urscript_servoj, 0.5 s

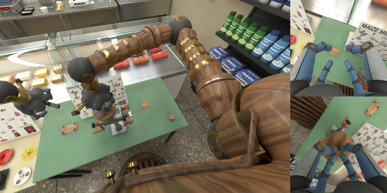R joints 16 93 -91 126 86 -87 113, 457 95 371, 10 6 -99, 99 -6 9, 20, tips 0 -20 177, 21 0 178, 0 20 178, -19 0 178. L joints 79 88 -98 131 -120 77 30, 608 414 329, 40 13 -91, 83 -46 31, 66, tips 0 43 179, 43 0 179, 0 -43 179, -43 0 179. Torso joints 467. Base. Camera 104 -21 900, 53 -19 -82, -34 -94 0
servoj([0.2875, 1.6222, -1.5796, 2.1927, 1.4928, -1.5101, 1.9680]) # right
rq_move(228) # right
set_thumb([0.000, -0.020, 0.177]) # right
set_index([0.021, 0.000, 0.178]) # right
set_middle([0.000, 0.020, 0.178]) # right
set_ring([-0.019, 0.000, 0.178]) # right
servoj([1.3862, 1.5440, -1.7051, 2.2824, -2.1005, 1.3419, 0.5169]) # left
rq_move(169) # left
set_thumb([0.000, 0.043, 0.179]) # left
set_index([0.043, 0.000, 0.179]) # left
set_middle([0.000, -0.043, 0.179]) # left
set_ring([-0.043, 0.000, 0.179]) # left
set_torso([0.467])
set_base([0.000, 0.000, 0.0000])

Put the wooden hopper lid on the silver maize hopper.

servoj([0.2861, 1.6102, -1.5953, 2.1916, 1.4731, -1.5043, 1.9690]) # right
rq_move(246) # right
set_thumb([0.000, -0.018, 0.176]) # right
set_index([0.018, 0.000, 0.176]) # right
set_middle([0.000, 0.017, 0.176]) # right
set_ring([-0.016, 0.000, 0.177]) # right
servoj([1.3859, 1.5438, -1.7053, 2.2810, -2.1001, 1.3414, 0.5161]) # left
set_index([0.042, 0.000, 0.179]) # left
set_base([0.000, 0.000, -0.0002])
